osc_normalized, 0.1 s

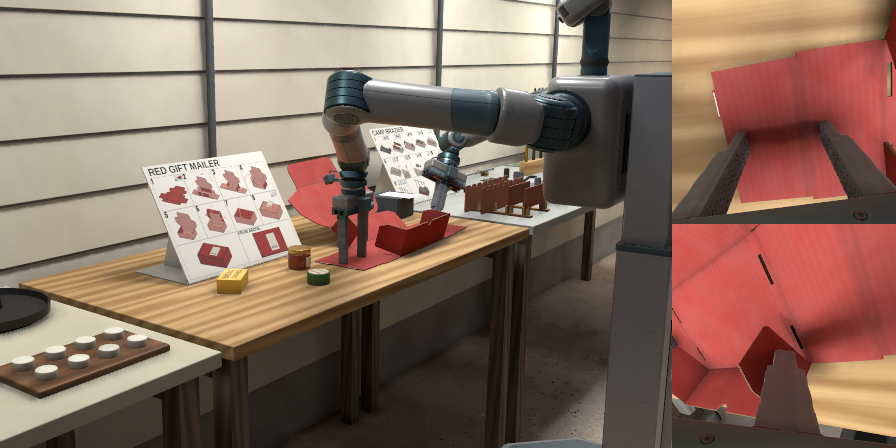R 530 -134 60, -8 56 -82, -54 -72 -44, 0. L 578 227 15, 0 0 -100, 0 -100 0, 76. Base. Camera -547 1949 534, 55 -81 -21, -82 -57 0

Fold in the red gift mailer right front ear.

[-0.051, 0.072, -0.037, 0.000, 0.000, 0.000, 1.00, 0.000, 0.000, 0.000, 0.000, 0.000, 0.000, -0.19, 0.000, 0.000, 0.000]
